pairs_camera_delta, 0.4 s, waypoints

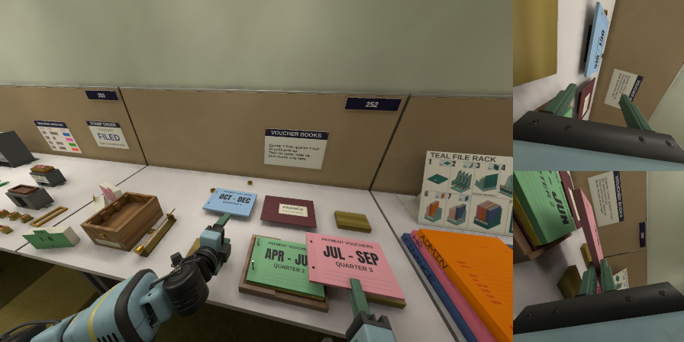R 236 279 412, 21 -50 84, 0 -86 -51, 9. L -94 184 540, 22 -24 95, 7 -96 -26, 80. Base. Head 12 31. Camera 1335, 0 -86 -52

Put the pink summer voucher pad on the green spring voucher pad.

R: position x=-112 y=-12 z=+20 rotation rx=+0.3 ry=-0.1 rz=+0.2 grip=-7 | L: position x=-41 y=-52 z=+92 rotation rx=-4.3 ry=+0.1 rz=+0.9 | base forward=+0 left=+0 turn_left=+0.0 | head pan=+0.1 tilt=-0.1
